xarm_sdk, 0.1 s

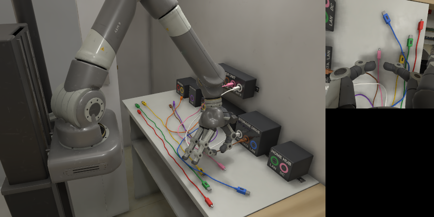R 516 -8 54, 5 -34 -94, -97 -24 4, 18, tips 0 -22 158, 30 125 157, 0 19 160, -30 125 157. Camera 123 -699 648, 22 85 -47, 97 -25 0
arm.set_servo_cartesian([516.0, -7.9, 54.1, 177.8, -19.9, -75.2])
arm.set_gripper_position(98)
arm.move_thumb(0.0, -21.8, 158.3)
arm.move_index(30.3, 124.8, 156.7)
arm.move_middle(0.0, 19.1, 159.8)
arm.move_ring(-30.3, 124.9, 156.8)

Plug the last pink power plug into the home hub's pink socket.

arm.set_servo_cartesian([516.4, -9.7, 48.5, 177.8, -19.9, -75.1])
arm.set_gripper_position(96)
arm.move_thumb(0.0, -22.1, 157.7)
arm.move_index(30.3, 124.3, 157.2)
arm.move_middle(0.0, 19.1, 159.9)
arm.move_ring(-30.3, 124.3, 156.5)
